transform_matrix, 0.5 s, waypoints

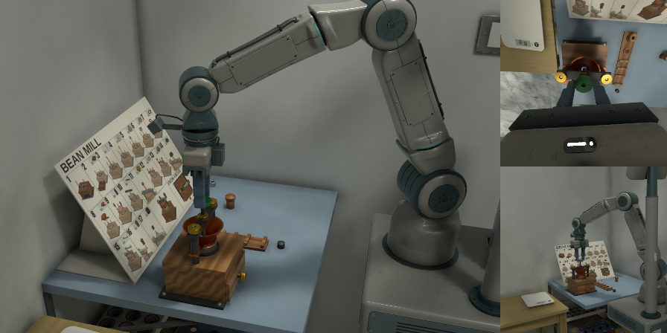R 503 190 211, 0 1 -100, 13 -99 -1, 35. Camera 169 1090 767, 23 -86 -46, -97 -26 1
matrix: 0.991 0.134 0.002 0.503 0.134 -0.991 0.006 0.190 0.003 -0.006 -1.000 0.211; gripper: 0.035

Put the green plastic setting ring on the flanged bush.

matrix: 0.991 0.134 0.003 0.503 0.134 -0.991 0.006 0.189 0.004 -0.006 -1.000 0.198; gripper: 0.000
